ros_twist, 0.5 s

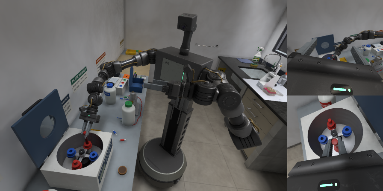R 755 -140 241, 62 37 -70, 51 -86 0, 18. L 547 158 643, 41 -91 -7, -87 -37 -32, 110. Base. Camera 962 503 940, -61 -57 -56, -71 70 7

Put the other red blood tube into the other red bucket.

right_twist: {linear: {x: -0.001, y: 0.000, z: -0.112}, angular: {x: 0.00, y: 0.00, z: 0.00}}
right_gripper: {position: 0.015}
left_twist: {linear: {x: 0.000, y: 0.000, z: 0.000}, angular: {x: 0.00, y: 0.00, z: 0.00}}
left_gripper: {position: 0.110}
cmd_vel: {linear: {x: 0.000, y: 0.000}, angular: {z: 0.000}}
